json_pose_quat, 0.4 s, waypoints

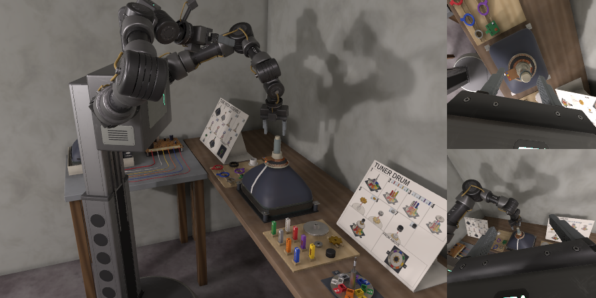R 385 -125 1495, 61 74 -29, 79 -61 8, 110. L 565 240 1081, 5 23 -97, 98 -17 1, 68. Base. Camera 599 -1378 1650, -15 92 -37, 99 15 -1
{"right": {"position": [0.385, -0.125, 1.495], "rotation": [0.231, -0.711, -0.374, -0.549], "gripper": 0.110}, "left": {"position": [0.565, 0.240, 1.081], "rotation": [0.072, -0.760, -0.639, -0.094], "gripper": 0.068}, "base": [0.000, 0.000, 0.000]}

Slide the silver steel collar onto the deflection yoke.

{"right": {"position": [0.385, -0.124, 1.495]}, "left": {"position": [0.483, 0.294, 1.080], "rotation": [0.065, -0.840, -0.528, -0.108], "gripper": 0.064}}
